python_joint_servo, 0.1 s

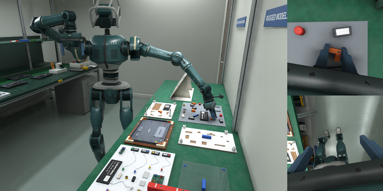R joints 130 37 -100 103 -56 97 -115, 392 -141 464, 0 0 -100, 0 -100 0, 110. L joints 57 74 -112 41 -62 28 26, 324 778 24, 18 35 -92, 88 -48 -1, 27. Torso joints 486. Base. Camera 1614 321 616, -95 -3 -32, -3 100 0
right.servo_j([2.267, 0.651, -1.752, 1.794, -0.981, 1.696, -2.012])
right.gripper.move(0.110)
left.servo_j([0.990, 1.291, -1.956, 0.718, -1.089, 0.493, 0.446])
left.gripper.move(0.027)
torso.move(0.486)
base.move(0.000, 0.000, 0.000)

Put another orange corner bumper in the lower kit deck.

right.servo_j([2.268, 0.653, -1.752, 1.796, -0.981, 1.696, -2.012])
left.servo_j([1.091, 1.359, -1.992, 0.827, -1.223, 0.515, 0.545])
left.gripper.move(0.000)
